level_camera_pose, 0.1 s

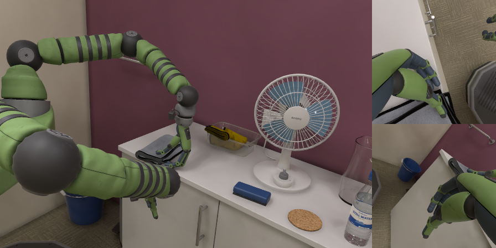R -57 667 893, 6 97 25, -35 -21 91, 30, tips 15 18 147, 23 64 144, 6 63 143. L -40 595 1113, -61 77 18, -68 -63 37, 41, tips 15 -13 147, 23 -69 144, 6 -68 143. Camera 1429, 3 38 93, 100 -7 0
R486667473506597525465479591030t500500500i500500500m500500500 L490649528439577518432437537041t500500500i500500500m500500500

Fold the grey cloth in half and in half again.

Rm500499500 L487649530438576519433436537035t500494500i499505499m500500501
